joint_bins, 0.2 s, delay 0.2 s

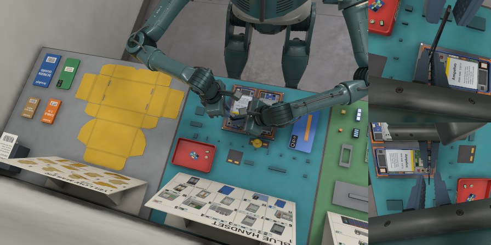R joints 73 32 -67 103 -96 92 -34, 450 -68 156, 1 26 -96, 98 18 6, 16. L joints 56 27 -68 94 87 -60 -39, 450 -40 75, -3 -70 -71, -100 4 0, 6. Torso joints 377. Base. Camera 830 98 1178, -28 -27 -92, -24 95 -20

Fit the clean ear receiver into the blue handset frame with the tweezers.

127 128 128 129 126 129 151 37 128 127 128 126 129 127 125 14 128 128 128 128
